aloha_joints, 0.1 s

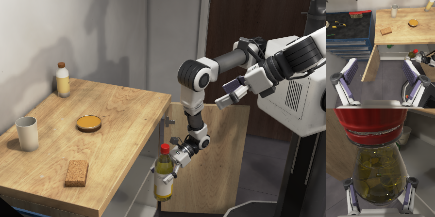R joints 96 -16 115 5 83 3, 565 -143 741, 89 14 -43, 16 -99 1, 72. L joints 170 15 101 38 -38 101, 596 223 1266, 58 -52 -62, -71 -70 -9, 96. Torso joints 623. Camera 1168 952 1745, -42 -76 -49, -88 47 3
[2.972, 0.255, 1.768, 0.656, -0.655, 1.756, 1.00, 1.678, -0.275, 2.000, 0.096, 1.447, 0.059, 0.75, 0.623]

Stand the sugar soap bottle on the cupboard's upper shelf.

[2.973, 0.256, 1.770, 0.657, -0.655, 1.754, 1.00, 1.575, -0.283, 1.847, 0.269, 1.378, 0.075, 0.69, 0.623]
